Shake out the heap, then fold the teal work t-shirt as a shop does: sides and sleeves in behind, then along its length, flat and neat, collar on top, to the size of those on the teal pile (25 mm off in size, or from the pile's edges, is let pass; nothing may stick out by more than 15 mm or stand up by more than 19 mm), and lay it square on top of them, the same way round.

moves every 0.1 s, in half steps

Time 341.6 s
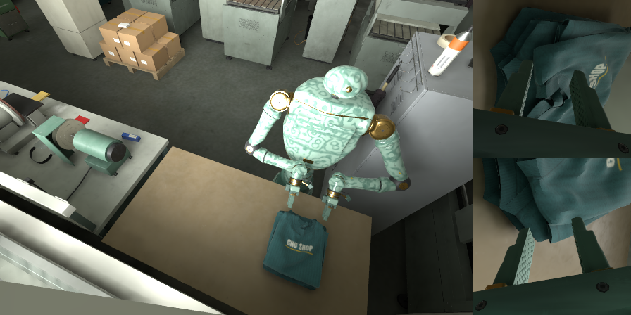C554 R581792378483571431483429432041e528754453 L624792362473571435474429434040e710741390

R501508496 L496508501
R502514491 L493516498e490502494
R503520487 L490522494
R502522485 L489524490
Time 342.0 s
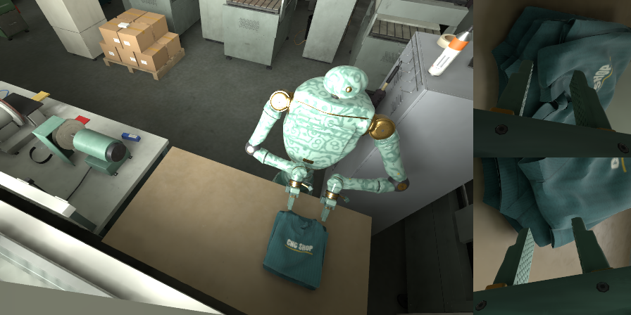C554 R581796376483571431483429432041e529754452 L622796362473571434473429435040e708742389

R500520484 L491522488
R496518483 L492518484
R496516483e498492482 L492516484
R497512486 L495512487
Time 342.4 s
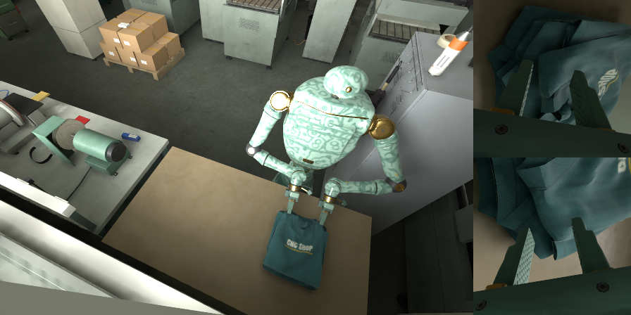C554 R581800372483571431483429432041e530753449 L620800358473571434473429435040e705743388

R498506490 L496508491500500500503
hold
hold
L499502496
